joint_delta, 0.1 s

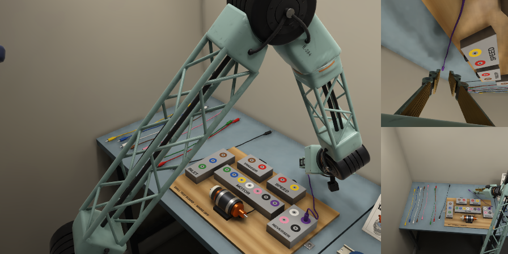R joints 110 35 120 88 44 35, 0 -784 82, 56 -50 -66, 67 74 1, 31. Torso joints 28. Camera -551 133 897, 67 -51 -55, -62 -78 -4

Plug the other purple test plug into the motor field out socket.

R481543520664545368500
